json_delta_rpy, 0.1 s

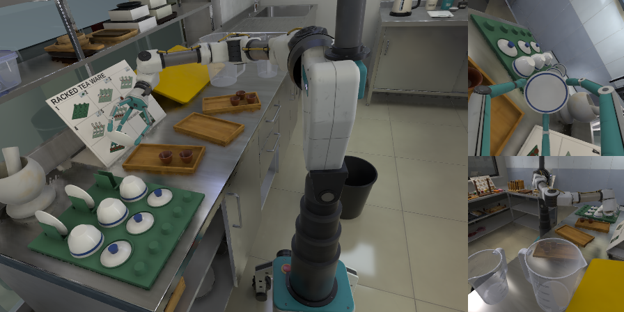R 661 -153 984, 14 90 -41, 92 4 38, 93, tips 0 -53 199, 47 27 199, -45 26 200. Base. Camera 147 618 1475, 13 -80 -59, -99 -10 -9

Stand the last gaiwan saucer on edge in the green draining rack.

{"arm": {"position": {"x": 7.6, "y": 22.2, "z": 2.5}, "rotation": {"roll": 3.0, "pitch": -0.4, "yaw": -1.2}, "grip": 0.45}}
